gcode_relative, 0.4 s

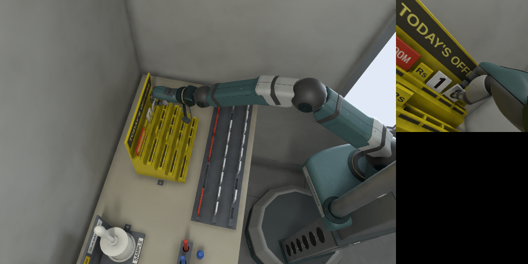R 494 682 202, 28 39 -88, 46 75 48, 0, tips 15 37 124, 16 53 126, 6 45 63. Base. Camera -200 691 1245, 45 -13 -88, -22 -98 3

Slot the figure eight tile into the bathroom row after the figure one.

G91 G1 X-1.5 Y2.3 Z-3.7 A1.2 B-1.2 C0.0 S0.0
